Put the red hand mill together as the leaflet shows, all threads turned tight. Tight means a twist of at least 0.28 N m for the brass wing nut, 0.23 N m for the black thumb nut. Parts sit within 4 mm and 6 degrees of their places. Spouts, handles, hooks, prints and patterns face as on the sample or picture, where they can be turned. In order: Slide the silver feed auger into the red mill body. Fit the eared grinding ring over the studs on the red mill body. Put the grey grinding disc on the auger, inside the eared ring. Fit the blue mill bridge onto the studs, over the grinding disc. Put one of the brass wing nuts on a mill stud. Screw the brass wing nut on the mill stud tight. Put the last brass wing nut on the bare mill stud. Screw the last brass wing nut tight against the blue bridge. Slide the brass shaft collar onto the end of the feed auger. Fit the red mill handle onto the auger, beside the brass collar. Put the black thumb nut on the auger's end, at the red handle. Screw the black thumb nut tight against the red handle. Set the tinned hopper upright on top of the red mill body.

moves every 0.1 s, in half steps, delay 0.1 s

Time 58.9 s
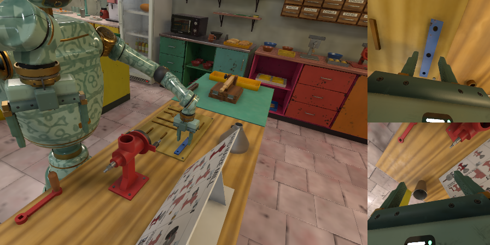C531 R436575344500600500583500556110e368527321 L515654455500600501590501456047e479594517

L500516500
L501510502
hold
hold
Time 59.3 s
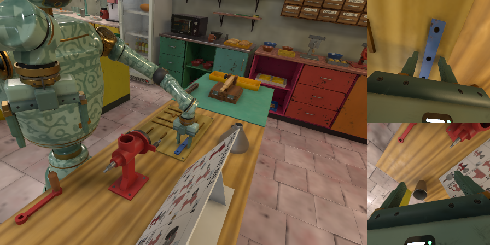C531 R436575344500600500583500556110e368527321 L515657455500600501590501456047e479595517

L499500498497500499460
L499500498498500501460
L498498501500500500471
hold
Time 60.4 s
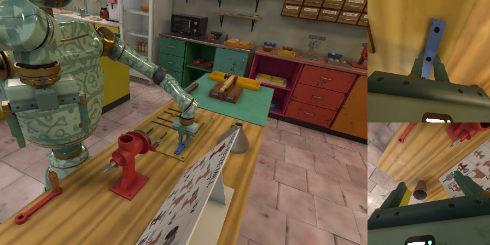C531 R436575344500600500583500556110e368527321 L515657455500600500590500456023e479595517

L500498500
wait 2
L500490500
L498482501498502501500
L497468499492508503500
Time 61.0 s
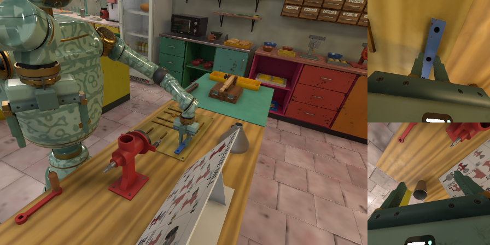C531 R436575344500600500583500556110e368527321 L515655455500600499590500456023e479594517

L495454496486514504500
L489454490481520508500
L485462488477524508500
L480474484476526506500
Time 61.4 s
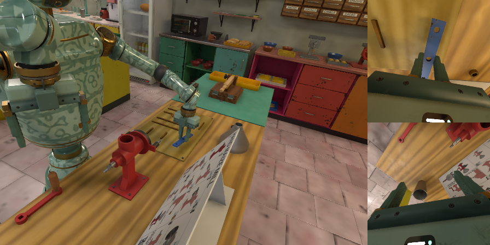C531 R436575344500600500583500556110e368527321 L513646453494599486583497444023e479592522

L476480482474526507500
L475482480473526506500
L475484480472524504500
L475484480471524502500
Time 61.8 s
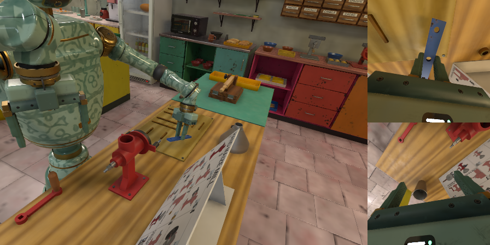C531 R436575344500600500583500556110e368527321 L508643449486594468570487430023e477594526

L475484480472524501500
L476482482471524500500
L476482482471522500500
L476482482470522498500
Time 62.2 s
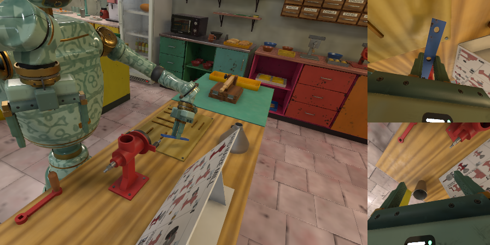C531 R436575344500600500583500556110e368527321 L503639444478585452557471423023e473597529

L476482482468522499500
L476482482469520496500
L476480482468518495500
L476480482468518495500
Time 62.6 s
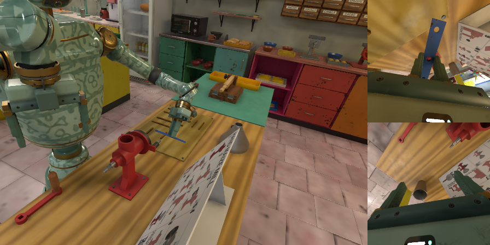C531 R436575344500600500583500556110e368527321 L498635440472572437544451424023e469602531

L475480483468518495500
L476480482467516493500
L477480484467516493500
L477480484467514493500
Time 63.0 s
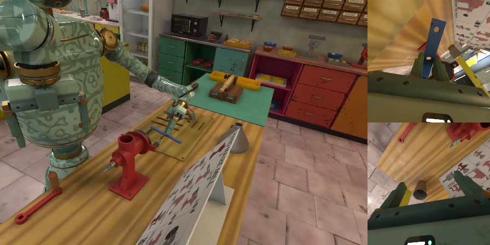C531 R436575344500600500583500556110e368527321 L493631436466556425531431434023e464607532

L477480484466512491500
L476480485466512489500
L476480485466512489500
L479480485465510490500e469534482
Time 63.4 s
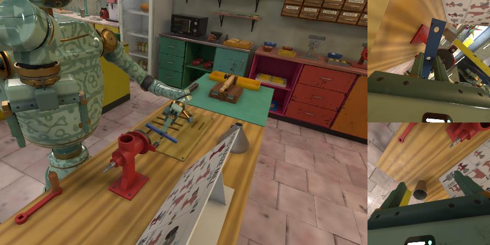C531 R436575344500600500583500556110e368527321 L488627432462539416519415452023e459613530

L479480485465508490500
L477480484466506489500
L477480484466506489500
L478482481467506490500
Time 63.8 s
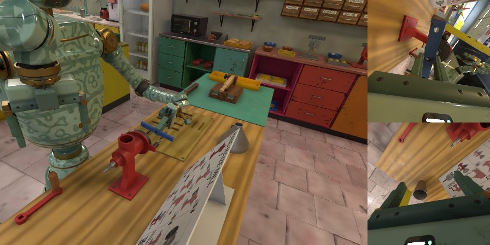C531 R436575344500600500583500556110e368527321 L483623429459519411509404475023e452620526

L478484476467504490500
L478486469473502491500
L479490464478500493500
L485494469485500495500
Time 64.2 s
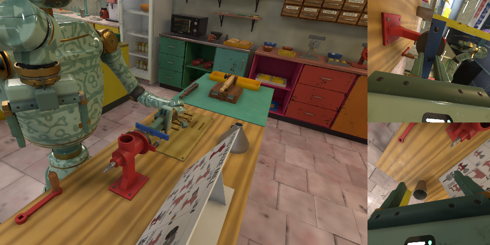C531 R436575344500600500583500556110e368527321 L479620422458503409502400495023e446625518

L490498480491500497500
L495498492
hold
hold
